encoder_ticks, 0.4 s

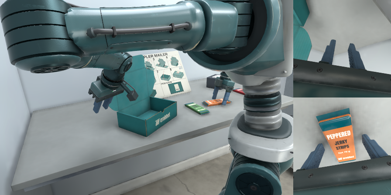R joints 69 108 -120 122 77 -32 -34, 210 -426 20, 19 20 -96, -73 69 0, 88. L joints 94 63 -111 132 44 -63 77, 447 214 175, 58 -7 -81, 11 99 -1, 30. Torso joints 493. Base. Camera -53 646 421, 54 -77 -33, -83 -56 -7
2834,3276,687,3433,2922,1688,1666,88,3113,2760,789,3546,2544,1332,2927,30,493,0,0,2048

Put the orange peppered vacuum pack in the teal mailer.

2834,3277,687,3433,2923,1688,1665,51,3113,2760,789,3546,2544,1332,2927,30,493,0,0,2048
